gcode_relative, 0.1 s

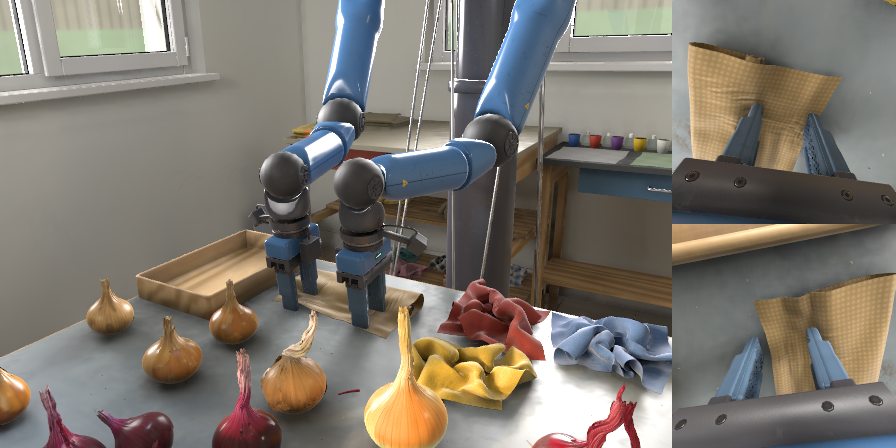R 557 -39 15, -10 0 -99, -99 -7 10, 48. L 546 99 17, -11 -1 -99, 99 7 -11, 45. Base. Camera 1262 589 452, -75 -58 -31, -60 80 -3

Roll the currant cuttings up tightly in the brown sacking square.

T1 G91 G1 X0.6 Y0.0 Z0.4 A0.0 B0.0 C0.0 S50.9
T2 G91 G1 X0.7 Y-0.1 Z0.0 A0.0 B-0.2 C0.0 S46.9
